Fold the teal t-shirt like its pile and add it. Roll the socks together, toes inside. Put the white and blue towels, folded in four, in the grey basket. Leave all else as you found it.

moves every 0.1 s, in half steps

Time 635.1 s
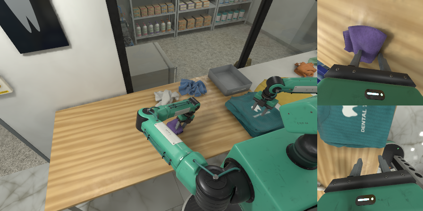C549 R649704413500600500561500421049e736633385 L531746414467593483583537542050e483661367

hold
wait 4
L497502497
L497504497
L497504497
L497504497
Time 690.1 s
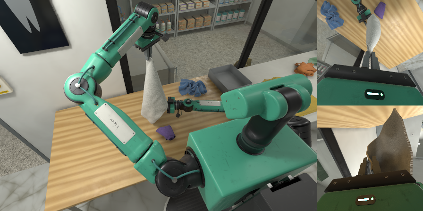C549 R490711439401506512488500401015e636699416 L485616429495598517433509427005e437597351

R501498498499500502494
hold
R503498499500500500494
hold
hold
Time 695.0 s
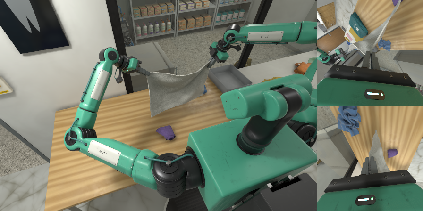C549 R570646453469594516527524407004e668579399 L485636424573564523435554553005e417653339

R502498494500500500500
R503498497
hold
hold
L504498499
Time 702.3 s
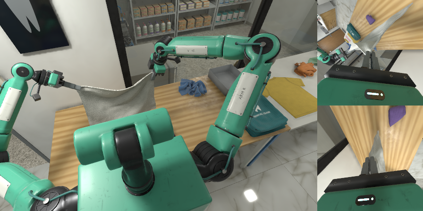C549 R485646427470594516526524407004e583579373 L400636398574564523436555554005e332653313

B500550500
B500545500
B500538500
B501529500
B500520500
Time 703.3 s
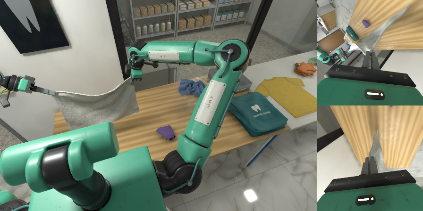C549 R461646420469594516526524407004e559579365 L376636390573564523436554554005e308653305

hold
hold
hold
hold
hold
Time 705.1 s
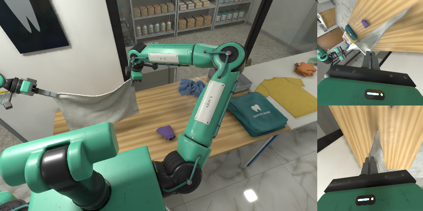C549 R461651421471594515527523406004e559585370 L375641391574564523435558548005e307655304

R504540508499500497500e501542532 L494540506489488496500
R505542506499500496500e501542530 L495544503487488496500
R505542504 L496544501487488496500
R505542504499500497500 L497546501486488498500
R504542501497500497500e493528521 L497546501486488498500
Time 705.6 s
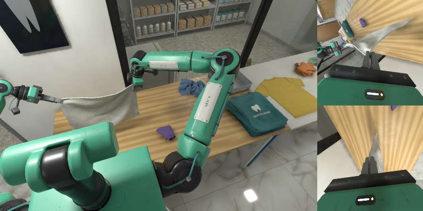C549 R462663424473595514527521406004e560593376 L373654393573564523432566533005e307660301

R504544499497498495500e497536524 L498546499487488496500
R504544499e495532522 L500544500487488496500
R504542499499500497500 L501544498487488496500
R505542497 L501544496487488496500
R504544493499500497500 L502544494
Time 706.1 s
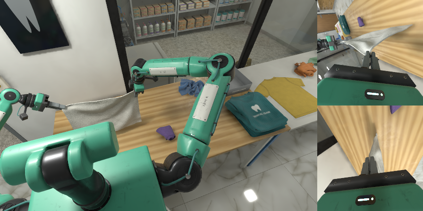C549 R462675424476596512528519406004e559600380 L373667393573564523432572516005e306664297

R503546490 L503544490e498512487
R504544487e500526513 L504544487500498500500
R506540481502500501500e509534511 L506540481
R510532474504500499500e511526506 L508534473
R515526467506500495500e506512502 L513526466
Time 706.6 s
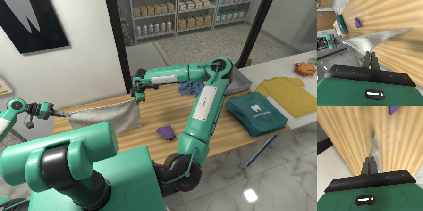C549 R463687420477596513528519406004e560607382 L374678390573564524432572514005e305668291

R516524461506500495500e510514501 L513524460
R515522459506502495500e514524502 L514522456
R514524461506502495500 L513524458
R514526462503500497500 L514526462501500503500
R514526462 L511524464503498503500
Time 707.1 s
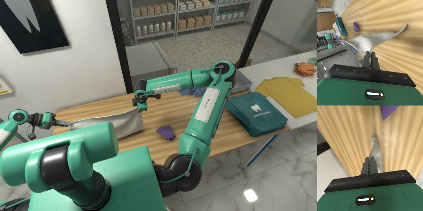C549 R467693411481597518528523407004e564610382 L377685380573564524432572514005e303669281

R514526462503500499500 L512524462504498501500
R514524462503500497500e505520504 L512524462506498502500
R514524462e509532505 L512526462506498502500
R513526464501500498500e507528504 L511528464504498501500
R513528464501500496500 L511526464502498501500
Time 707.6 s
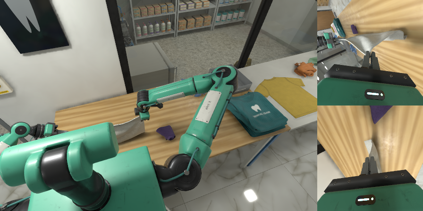C549 R471702401483597520528524407004e567616382 L380693369571564528430570516005e301668270

R513528464 L511526464
R511528464499500497500 L511528464502500501500
R512528462 L513530464
R514528462496500499500e505528504 L513530464
R513528464496500499500e511540504 L511528464
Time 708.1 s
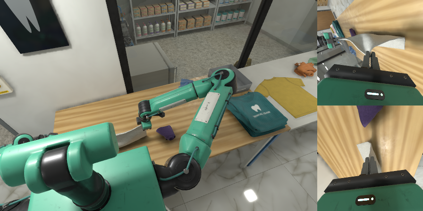C549 R474710391486597519528522407004e568621383 L383701360571564530430569517005e300667262

R514530462e505536504 L511528464
R514530462499500497500e496524505 L511528464
R512528462497500497500 L511528464
R511528464 L511528464
R514528462497498497500 L511528464
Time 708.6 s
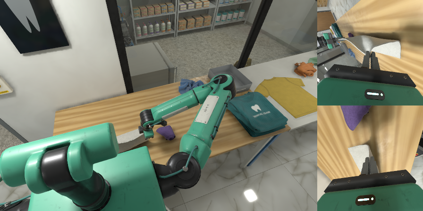C549 R477718381487598517529520406004e569628384 L386710350571564530430569517005e300665255

R514528462 L513528464
R514528462498500499500e506532502 L513526464
R512524468498500499500e509542499 L510524468
R511520472e504530499 L509520471
R507514477499500497500e499518504 L507514479
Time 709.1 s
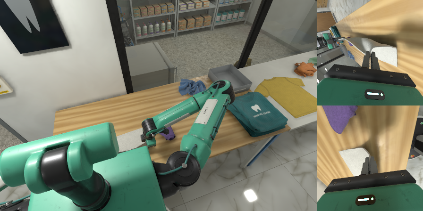C549 R480726372489598515529517406004e570636384 L389717342571564530430569517005e300663249

R505510485e499510504 L505510485
R502504492
hold
L503498499
hold
hold
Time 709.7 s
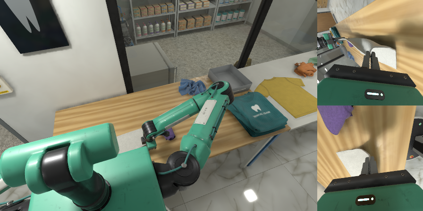C549 R481727371490598514529517406004e569637385 L390719340571564529430570517005e300663249

hold
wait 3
R499500502496500499500 L499498502497500501500
R498500508494500498500 L498500508
R497500516490498497500 L496500513496500499500
R496500520489498496500 L495500517494500498500
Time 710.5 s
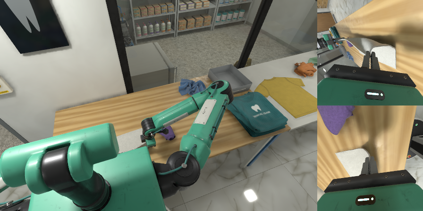C549 R480727373491599509530511405004e569636385 L389719342571565527430570515005e300664250

R492500525485498495500 L493502523492498500500
R491500529483496495500 L492504527490498499500
R490500531481496494500 L490504526490500499500e502516532
R490500531481498494500 L492504527492500500500
R493500529483498493500 L492506527491500501500
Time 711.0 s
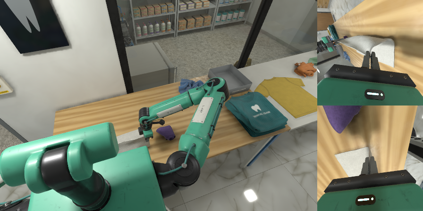C549 R477728381497600492532493406003e564634387 L386720350571566522431572508005e301669257

R493500529483496493500 L491506529489500501500
R491502529482496492500 L491506529490498499500
R491504529482498492500e463502518 L491508529490498499500
R493506529482498492500 L491510529487498500500
R492508527482496492500 L491512529487498500500
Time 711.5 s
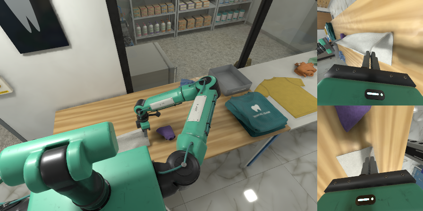C549 R474729390505596474534474410003e556635391 L383723358572568515431572500005e303674266

R492512527482496492500 L492514527489498501500
R493512529483498493500 L492514527489498501500
R494512527483498493500 L491514529489498501500
R494512527482496490500 L492516527487498500500
R494514527482496490500 L492518527489498501500
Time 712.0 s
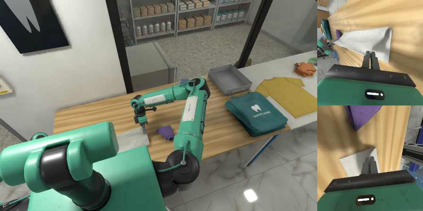C549 R472733398513590458534456417003e546641395 L381728366571570509431572490005e305679275

R494516527484496491500 L492520527489498501500
R494518525484496491500 L492520527491498501500
R494516525485496489500 L492522525491498501500
R497518524483496488500 L493524523491498501500
R495520522484496491500 L495526522491498501500
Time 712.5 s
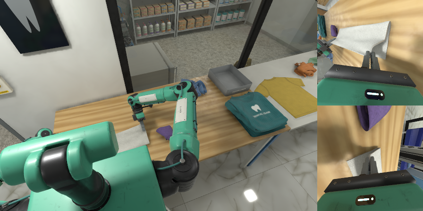C549 R470738405523580445532440427003e532648398 L378734374571571504431570483005e308683283

R497522516487498494500 L494526519
R496520513491500495500 L495528517e509510524
R495520509495500496500 L498526514
R496518505494500498500 L498522512
R499512504496500499500e475514500 L498518506
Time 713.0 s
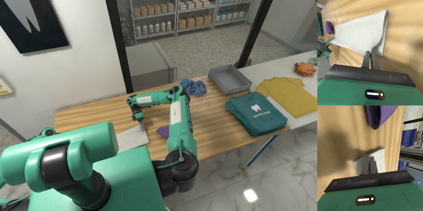C549 R468744408526575439530433432003e524655399 L377742378570571503431570482005e311686288

R499508502498500499500e477506501 L499514502
Re483504501
L500500500
R503500499
L503498499
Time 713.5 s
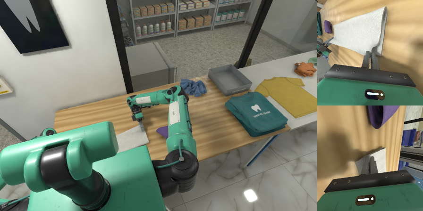C549 R468745408526574438530433432003e522656399 L376743379570571503431570482005e312687289

hold
hold
R503496499500500500510 L501498498500500500503
R503496499500500500508 L501496498500500500507
hold
R501496496500500500504 L503496499500500500506
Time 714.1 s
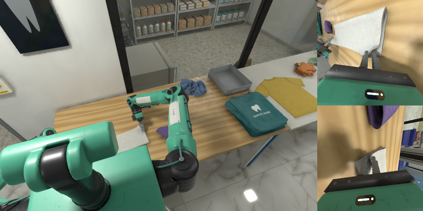C549 R468745409526574438530433432011e522655399 L376743379570571503431570482012e312687289

hold
R503496499500500500505 L503496499500500500506
R502496501
R502494501 L501496498
R499492502 L496492499
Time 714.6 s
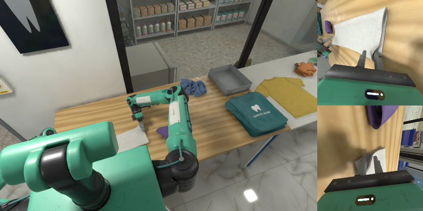C549 R468744409526574438530433432022e522655399 L376743379571571503431570481024e312687289

R498488508 L490484499
R494480513 L484476497
R493476517 L480470498500500500503
R491470520 L477460499
R491466522 L475450499500500500505
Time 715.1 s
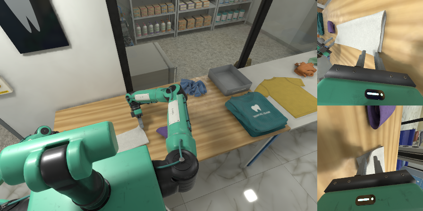C549 R466739413526574438530433432022e520653399 L371736378571571503431570481027e310684287

R493462523 L476444497
R494464519500498500503 L480442498
R496468513 L484448497497496501500
R496472507503494505500 L489460496497492503503
R496476501505488510500 L491472495492486506500
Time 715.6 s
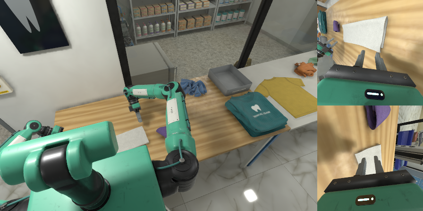C549 R464730418527575439532434432025e518649400 L366723378570572504431569478032e306678285

R495480494506482514504 L494476494489480509500
R494480492507478517500 L496480492486476510500e489476494
R491482489507478517500 L495484490486474510500
R487482488507480517500 L498486487486474510500
R488484486507480517505 L498488485486476510504
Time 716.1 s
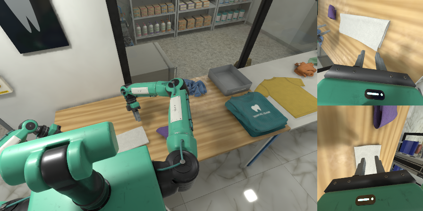C549 R461725416525583450554445436029e522644400 L364718376561578510432558455032e303672281

R485484483507478517500 L498488485486476510500
R483486482505478516500 L498488485486474510500
R481486481505480516500 L499488483486474510500
R481490479507480517504 L502490482486476510500
R482490478507478517500e504486499 L502488482488476511500
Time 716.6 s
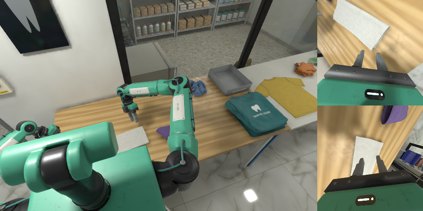C549 R456722411521589460573459446038e526640399 L363715372550585513441545433036e302668278

R479492479507478517500 L501488484486474510504
R479494479507480517500 L503488484486474510500
R479498479507480517504 L503488484486476510500
R481500479506476514500 L502484486489476509500
R481500479507474511500 L504484489489474507500
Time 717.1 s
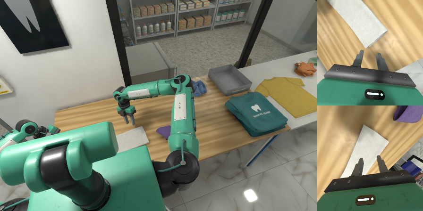C549 R450721406515594470588474461042e527638399 L363712368539591513456531416040e301664277

R479500479508472509500 L504484489489472507500
R477498478508472509504 L502482488489472509503
R476500476507472511500 L502482486489474509500
R476502476507472511500 L504484487489474507500
R476504476508472509500 L504482487489472507500
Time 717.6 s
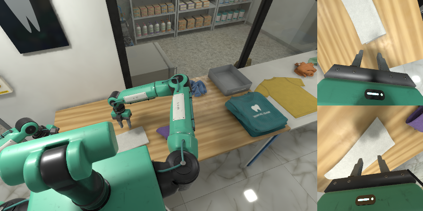C549 R443721400513597481598484485046e524638399 L363708365529595513478519404043e300662278

R475502473508472509504 L502482488489472509500
R473502473508472509500 L502482486489474509500
R471504472508472509500e475496500 L504482487491474508500e500486515
R472506470508472509500 L504482489491474508500
R472506470508472509504 L502480486489472509503
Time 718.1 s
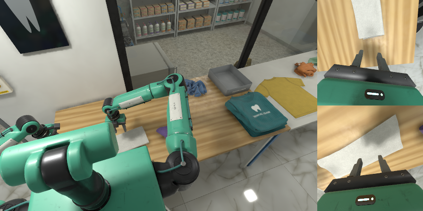C549 R435723392509599491599492511050e518637400 L363704362518598510503509400043e300659280

R469508471508472509500 L504480487489472509500
R470510470507474511500 L504482487489474507500
R471508472506476508500 L504484489492478506500
R476506476505480506500 L503486490492480506500
R483506480505484506500 L502488492494484505500
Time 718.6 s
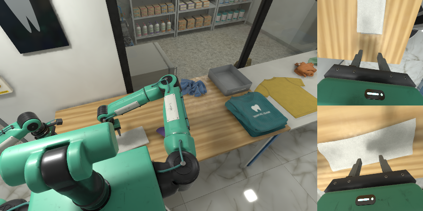C549 R426725385503600499594498533054e512639400 L363700359510599504526501403046e301658284

R490506486503488505503 L504490495497490503500
R495502494 L506494495497496501500
hold
L503498499
hold
hold
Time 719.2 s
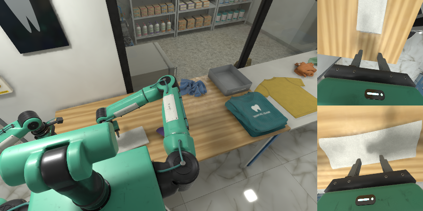C549 R424726384501600500592499538057e511639400 L364698358509600502530500405046e301657285

hold
hold
hold
R503496497
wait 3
R503506499
R503514499
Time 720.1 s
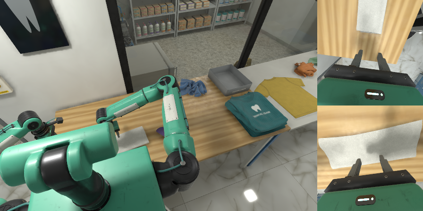C549 R425727383501600500592499538057e511640400 L364698358509600502530500405046e301657285

R503520499
R503526499
R503534499
R503540499500500500503
R503542497
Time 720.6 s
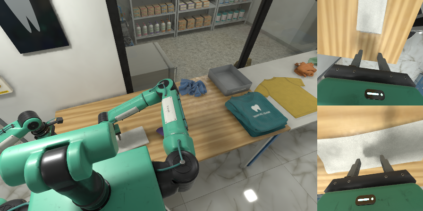C549 R425735384501600500592499538060e509645400 L364698358509600502530500405046e301657285

R503540497
R504536499501502503500e496518499
R504530499
R503522499
R503516499
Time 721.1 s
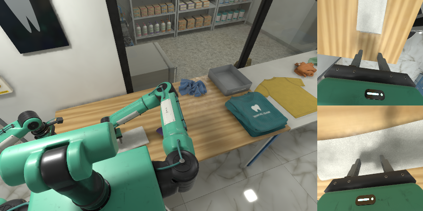C549 R425745383500600501593500538060e508650399 L364698358509600502530500405046e301657285

hold
R503500499
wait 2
R503502499
R503506499
R503510499
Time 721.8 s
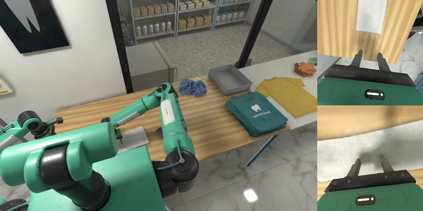C549 R425746383500600501593500538060e508651399 L364698358509600502530500405046e301657285

R503512499
R503510499
R501506498
R501504498
R503504499
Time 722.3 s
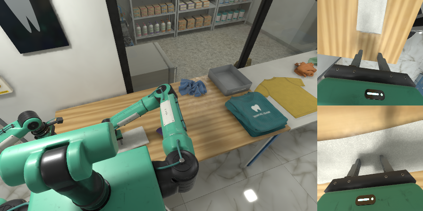C549 R425749383500600501593500537060e507653399 L364698358509600503530500405046e301657285

hold
hold
hold
R503504499
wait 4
R503504499500500500494
hold
hold
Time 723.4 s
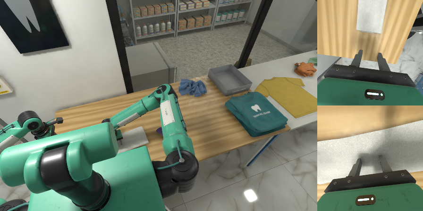C549 R425749383500600501593500538054e507653399 L364698358509600502530500405046e301657285

hold
R503504499500500500495
hold
hold
hold
R503504499500500500494
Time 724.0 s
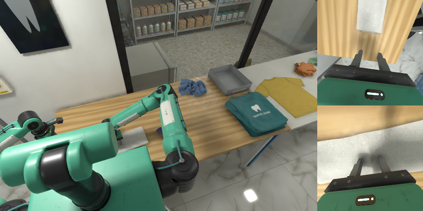C549 R425749383500600500593500538044e507653399 L364698358509600502530500405046e301657285

hold
hold
R503506499
R503504499500500500494
R503504499
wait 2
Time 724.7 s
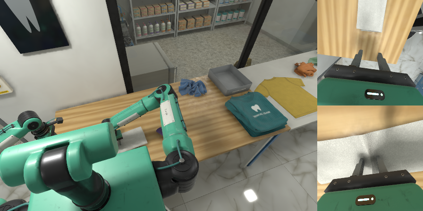C549 R425749383500600500593500538038e507653399 L364698358509600502530500405046e301657285

R503504499500500500494
hold
hold
hold
R503506499500500500494
hold
